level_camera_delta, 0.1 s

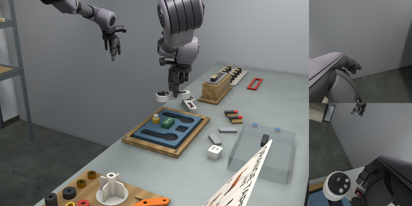R 82 455 1156, 0 100 0, -13 0 99, 26, tips 15 26 124, 22 68 125, 5 67 125, -12 43 55, -28 40 51. L -189 435 1591, 0 100 0, -7 0 -100, 96, tips 15 12 123, 26 -105 124, 5 -106 125, -16 -106 122, -40 -102 103. Base. Camera 569, 1 40 92, 100 -1 0

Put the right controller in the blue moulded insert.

R491496477500467500485t503530488i499485495m500483493r500500500l500500500 L500500500 B500500500
